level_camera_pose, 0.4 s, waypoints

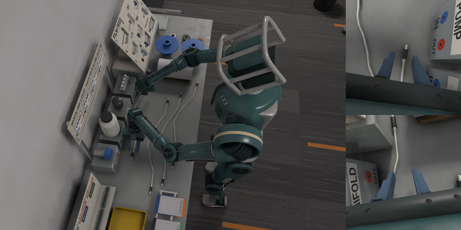R -155 1481 998, 5 89 46, 100 -1 -8, 36. L -213 1483 620, -11 85 -52, -98 1 21, 36. Base. Camera 1532, 0 87 49, 100 0 0
R461870499505589546600499492036 L447871405489585448402501521036 B500500500

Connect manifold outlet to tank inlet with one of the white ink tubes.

R461870499504589546600499492036 L445876404489585448403501523031
